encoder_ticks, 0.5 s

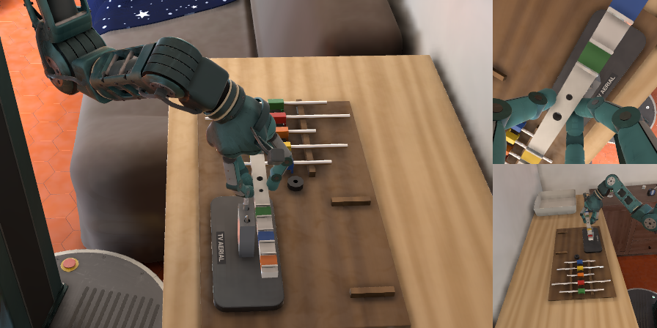R joints 33 11 111 34 -85 140, 470 -163 162, 16 3 -99, -95 -25 -17, 15, tips 0 -30 153, 7 4 152, -7 4 153. Torso joints 813. Camera 596 -924 916, -13 72 -68, 98 20 2
2429,2176,3305,2439,1085,3645,15,0,-30,153,7,4,152,-7,4,153,813

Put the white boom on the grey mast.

2462,2150,3307,2458,1085,3606,0,0,-20,150,0,0,148,1,-1,148,813
